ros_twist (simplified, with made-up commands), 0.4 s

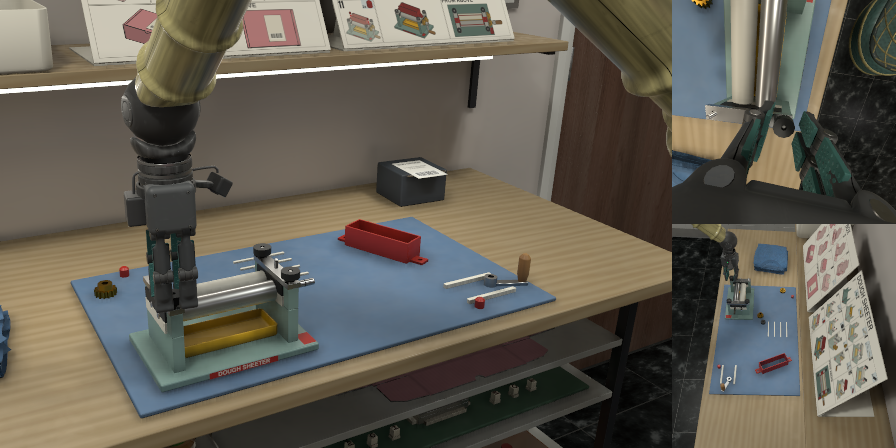R 596 -639 140, 0 0 -100, -7 100 0, 35. Base. Camera 653 220 562, -28 -89 -37, -96 29 3

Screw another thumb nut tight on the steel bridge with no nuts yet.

twist: {linear: {x: 0.000, y: 0.001, z: -0.001}, angular: {x: 0.00, y: 0.00, z: 2.08}}
gripper: {position: 0.035}
cmd_vel: {linear: {x: 0.000, y: 0.000}, angular: {z: 0.000}}
